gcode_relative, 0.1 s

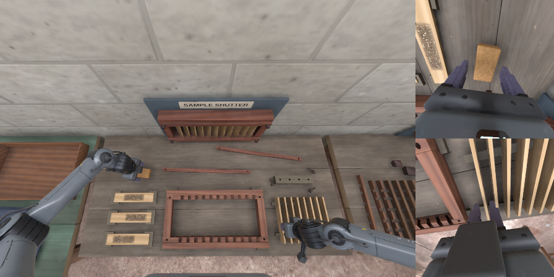R 119 -357 89, 0 0 -100, 0 -100 0, 23. L 374 359 52, 0 0 -100, 99 -12 0, 72. Base. Head 0 69. Camera 216 0 944, 36 0 -93, 0 -100 0

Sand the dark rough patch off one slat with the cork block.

T2 G91 G1 X0.5 Y0.5 Z-4.5
